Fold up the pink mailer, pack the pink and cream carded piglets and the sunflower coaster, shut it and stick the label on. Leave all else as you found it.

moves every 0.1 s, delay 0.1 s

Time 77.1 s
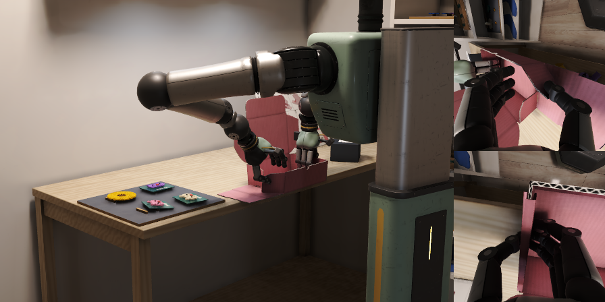C512 R574630794502599511445510417004t500486642i523512643m500507646r477503647e639526791 L539619744550571550450570449050t500535645i523467647m500467647r477467647e460543651

L521499533e509500542
L530500525t500500501e511502540
L537500513
L537501503
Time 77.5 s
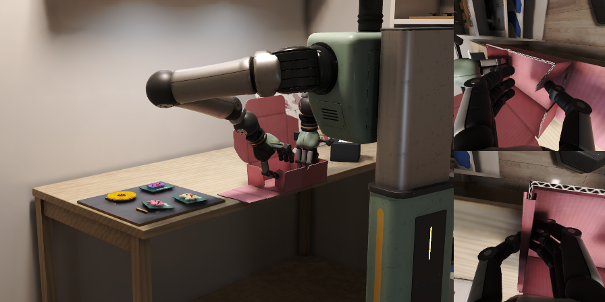C512 R574630794502599511445510417004t500486642i523512643m500507646r477503647e639526791 L551619755550571550450570449051t500536645i523467647m500467647r477467647e464544667

L524500498t500499500
L509500498
Lt500498500
hold
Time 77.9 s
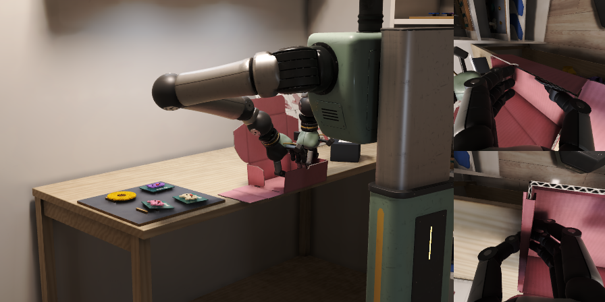C512 R574630794502599511445510417004t500486642i523512643m500507646r477503647e639526791 L557619755550571550450571450050t500535645i523467647m500467647r477467647e466546671

L496499499t500500499i500498500m500498500r500498500
L476498496t500503499i500496500m500496500r500496500
L455498490500499500500t500504499m500496500
Ri500487494r500485493 L451499473499498501500t500504500e484488452
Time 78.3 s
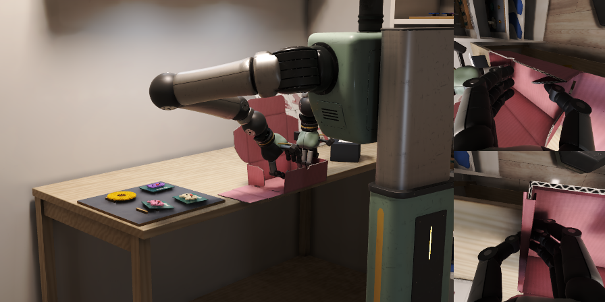C512 R574630794501599511445510417004t500486642i523512643m500507646r477503647e639526791 L547619753550571550450570449054t500537645i523464647m500465647r477464647e463544663

L459500456498499502500e487487447
L465502449495500505500e490485449
L467505448492500508500
L466509449492500507500
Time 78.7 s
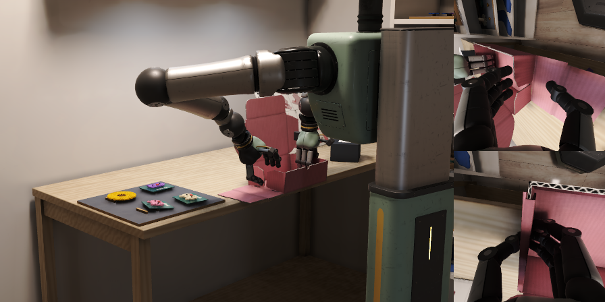C512 R574630794502599511445510417004t500486642i523512643m500507646r477503647e639526791 L530620732544578545446563444057t500539645i523463647m500463647r477463647e458538640

L466516454494500505500
L474532467
L486543483
L501531500499500501500e500510514
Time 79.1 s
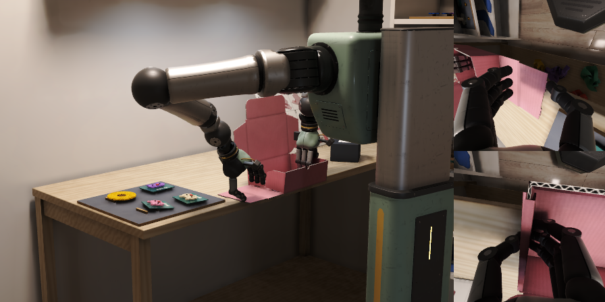C512 R574630794502599511445510417004t500486642i523512643m500507646r477503647e639526791 L520630717541582541444558441057t500539645i523463647m500463647r477463647e459538627

L513510512
L516496516
L514492513
L508494507
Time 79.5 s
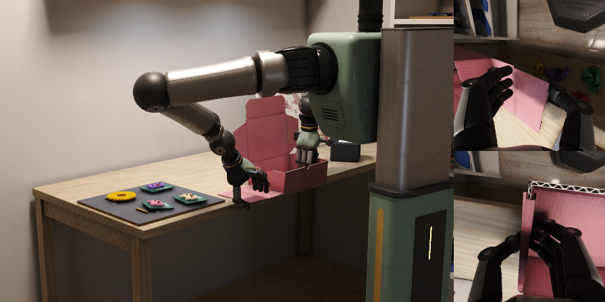C512 R574630794502599511445510417004t500486642i523512643m500507646r477503647e639526791 L524634722540582541443557441058t500539645i523463647m500463647r477463647e459542634

L504497503
Lt500498500
Lt500497500
L501496501500501501500
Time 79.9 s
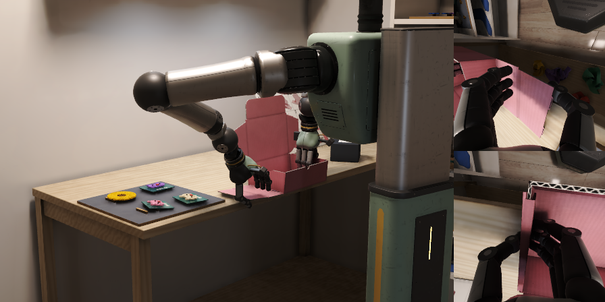C512 R574630794502599511445510417004t500486642i523512643m500507646r477503647e639526791 L525633723540582541443557441060t500541645i523463647m500463647r477463647e459542636

L505479503501505503500t500496500
L509462506501509506500
L512462507502514511500
L513471506503518514500
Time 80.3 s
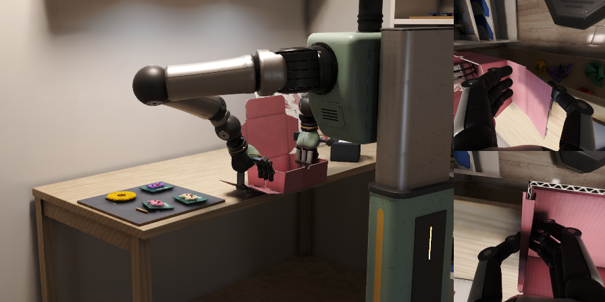C512 R574630794502599511445510417004t500486642i523512643m500507646r477503647e639526791 L527623725538584538434554447057t500539645i523463647m500463647r477463647e458538638

L512479506504521513500t500498500e502481531
L510484506505522512500e502482527
L509488506505523512500
L509489505506523511500
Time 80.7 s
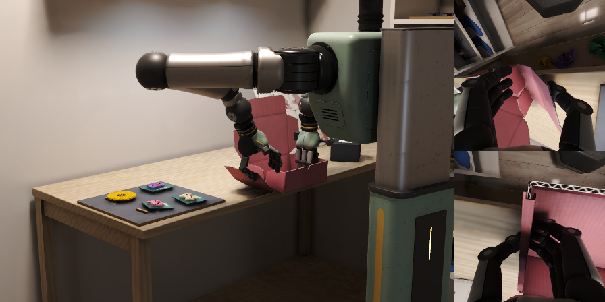C512 R574630794502599511445510417004t500486642i523512643m500507646r477503647e639526791 L531615727533588533413542474056t500538645i523463647m500463647r477463647e459530650

L509490506506523510500
L509492506505523510500
L509494506505523510500t500499500
L508496507505523510500t500501500
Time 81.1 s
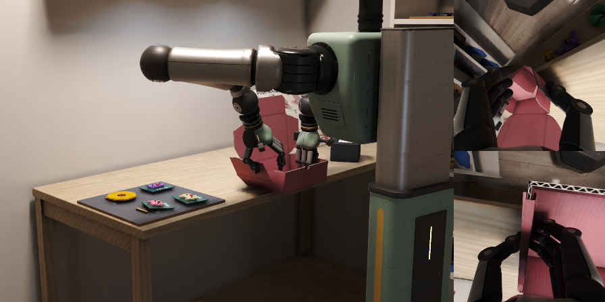C512 R574630794502599511445510417004t500486642i523512643m500507646r477503647e639526791 L535611730530591529405526514056t500537645i523463647m500463647r477463647e461525661

L508496508505523510500e509488524
L508496508504523510500
L509496509503523510500
L509496511501522511500
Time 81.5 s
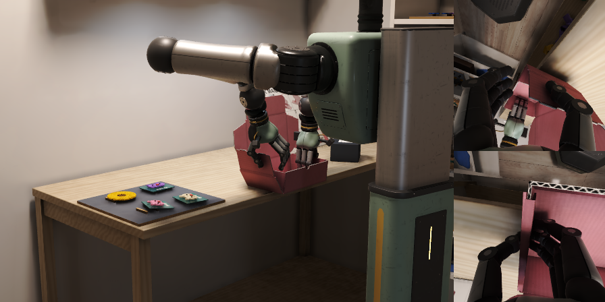C512 R574630794502599511445510417004t500486642i523512643m500507646r477503647e639526791 L538610733526593526411513544057t500538645i523463647m500463647r477463647e464521668

L509496513500522512500
L510497514500522512500t500501500
L511497514500522513500
L511498513500520515500e533480539
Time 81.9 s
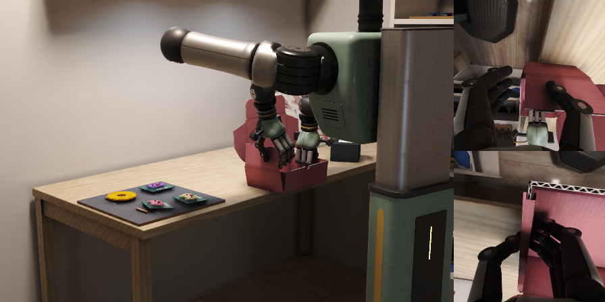C512 R574630794502599511445510417004t500486642i523512643m500507646r477503647e639526791 L542609738517597519430499571057t500538645i523463647m500463647r477463647e471515683

L510499512500520516500
L509500511500521515500
L507502509498522513500t500502500
L504504508497522510500
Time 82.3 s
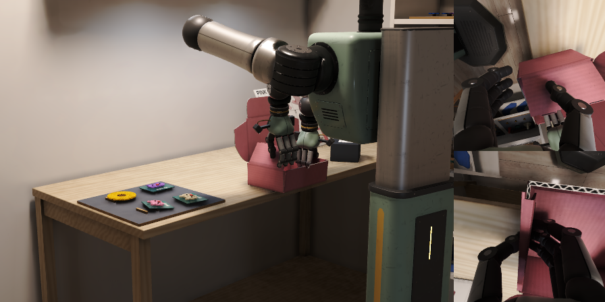C512 R575630794501599511445510417004t500486642i523511643m500507646r477503647e639526791 L545609744499599514461486591056t500537645i523463647m500463647r477463647e488507701

L502506507496523509500
L501507506496524508500
Ri500486493m500488495r500486493 L500508506495524507500t500503501
L498508505495525506500
